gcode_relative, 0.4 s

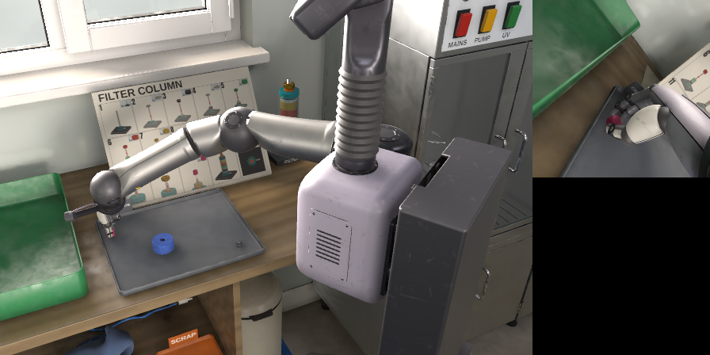R 637 25 23, 0 0 -100, 81 -59 0, 10, tips 13 27 104, 20 49 105, 5 50 105, -8 34 52. Base. Camera -243 683 811, 47 -71 -53, -83 -55 -1

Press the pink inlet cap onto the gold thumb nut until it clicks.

G91 G1 X-13.6 Y-65.2 Z47.0 A0.0 B0.0 C0.0 S0.0
M100 (thumb) -0.3 1.3 -0.5
M100 (middle) 0.0 -1.3 0.0
M100 (ring) 0.0 0.0 -2.4
